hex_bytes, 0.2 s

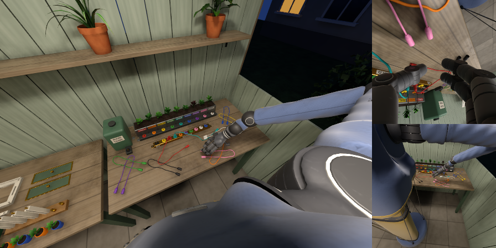R 131 776 456, -63 78 -6, -24 -26 -93, 26, tips 0 -25 177, 15 24 178, -15 24 178. Base. Camera 1736, 0 75 66, 100 1 0

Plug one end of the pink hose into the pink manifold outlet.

8907F1895753621829D4C800800800800800800800800800800800800
